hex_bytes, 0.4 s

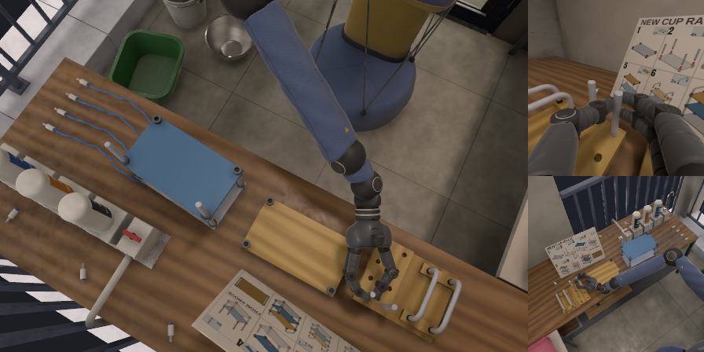R 259 1008 2, 4 27 -96, -100 0 -4, 6, tips 0 -13 176, 15 15 178, -15 16 178. Base. Camera 1112, 0 96 28, 100 0 0

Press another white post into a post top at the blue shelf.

99380471D7CA73880DFFF800800800800800800800800800800800800
